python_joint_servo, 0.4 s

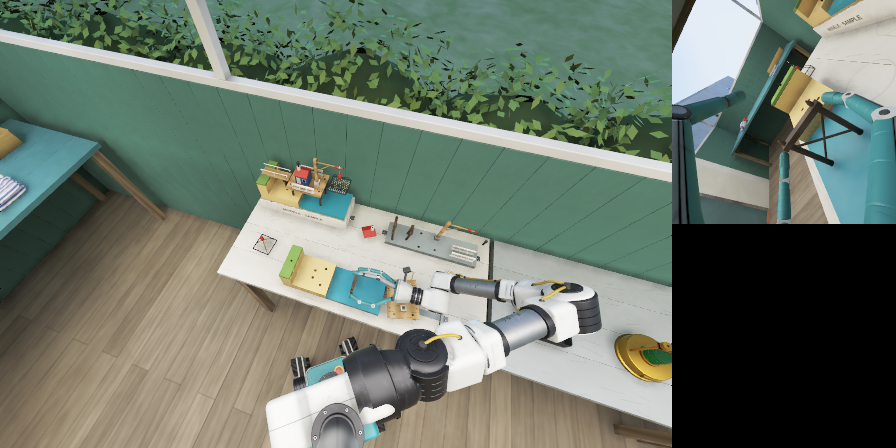R joints 61 94 -115 119 -144 -41 14, 340 -201 144, 60 79 -12, -6 -11 -99, 112, tips 0 -63 200, 53 32 200, -54 32 200. Torso joints 394. Base. Camera 52 -32 1104, 48 -15 -86, -31 -95 -1
arm.servo_j([1.071, 1.636, -2.003, 2.079, -2.508, -0.715, 0.238])
arm.gripper.move(0.112)
arm.move_thumb(0.000, -0.063, 0.200)
arm.move_index(0.053, 0.032, 0.200)
arm.move_middle(-0.054, 0.032, 0.200)
torso.move(0.394)
base.move(0.000, 0.000, 0.000)

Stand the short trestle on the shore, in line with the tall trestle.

arm.servo_j([1.071, 1.665, -1.991, 2.094, -2.535, -0.715, 0.268])
arm.gripper.move(0.113)
arm.move_index(0.054, 0.032, 0.200)
